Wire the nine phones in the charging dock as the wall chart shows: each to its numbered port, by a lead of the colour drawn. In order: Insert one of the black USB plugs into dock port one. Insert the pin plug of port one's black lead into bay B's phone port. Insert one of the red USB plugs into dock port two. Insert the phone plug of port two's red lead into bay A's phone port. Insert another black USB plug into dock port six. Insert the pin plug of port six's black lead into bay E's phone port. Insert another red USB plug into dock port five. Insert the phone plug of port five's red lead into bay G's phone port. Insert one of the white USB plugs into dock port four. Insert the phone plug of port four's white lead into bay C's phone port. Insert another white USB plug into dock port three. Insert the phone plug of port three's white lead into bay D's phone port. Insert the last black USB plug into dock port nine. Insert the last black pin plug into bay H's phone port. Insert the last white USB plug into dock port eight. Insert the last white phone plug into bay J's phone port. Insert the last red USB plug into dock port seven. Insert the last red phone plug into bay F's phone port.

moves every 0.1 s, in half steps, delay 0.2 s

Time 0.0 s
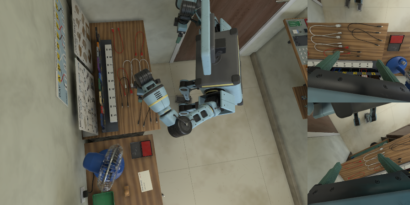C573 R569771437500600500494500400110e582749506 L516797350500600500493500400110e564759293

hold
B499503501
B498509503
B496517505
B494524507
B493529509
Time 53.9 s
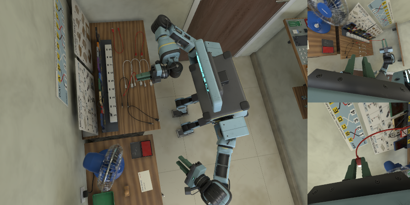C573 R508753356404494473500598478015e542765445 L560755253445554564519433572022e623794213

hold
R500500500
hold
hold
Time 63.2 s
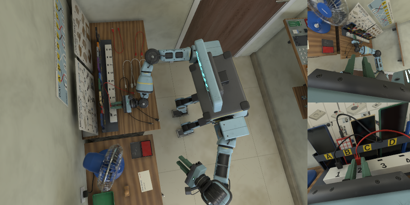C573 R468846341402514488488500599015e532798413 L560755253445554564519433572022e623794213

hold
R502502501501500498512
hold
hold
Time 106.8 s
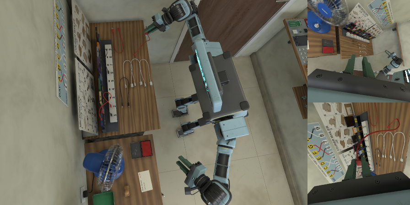C573 R521766437419556481556583506016e593788497 L560755253445554564519433572022e623794213

R496400430494506551500e446464474
R481432420491506543500
R465462421490506533500
R452478423484506526500
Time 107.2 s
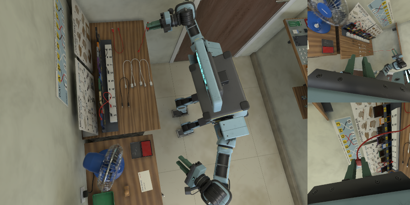C573 R519745424404522485523597498016e581781492 L560755253445554564519433572022e623794213

R450486422481504524500
R456494412482500522500
R465502398482494522500e431492442
R479510383484486519500
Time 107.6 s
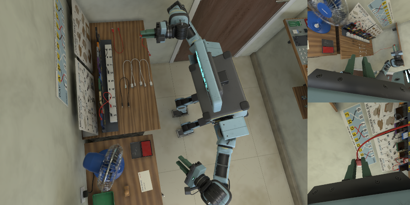C573 R509741407401502487504599486016e565778482 L560755253445554564519433572022e623794213

R498516368489478517500
R534526348495466513500e435500421
R561534338500460513500e439500414
R546528359498472512500e442504404
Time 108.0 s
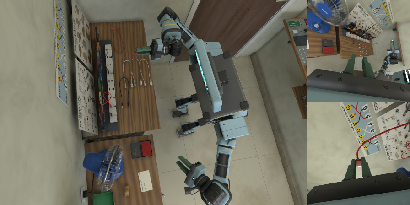C573 R508745378405489471495597477016e550777466 L560755253445554564519433572022e623794213

R512518389495488509500e450502404
R494508420495498504500
R495504444495500504500
R499502472
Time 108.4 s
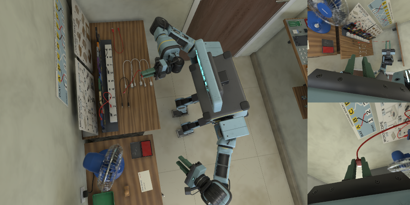C573 R513749353410481460492596474016e539777447 L560755253445554564519433572022e624794213

hold
R499500502
hold
hold
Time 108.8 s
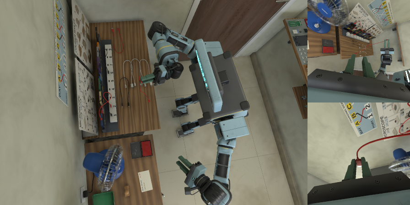C573 R513749350411480460491596473016e538777443 L560755253445554564519433572022e624794213

hold
hold
hold
hold
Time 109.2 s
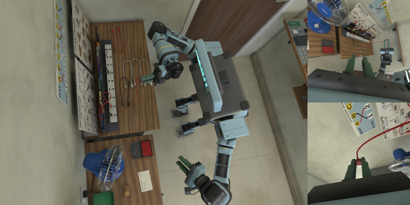C573 R512749349411480460491596473016e538778443 L560755253445554564519433572022e624794213

hold
hold
hold
hold
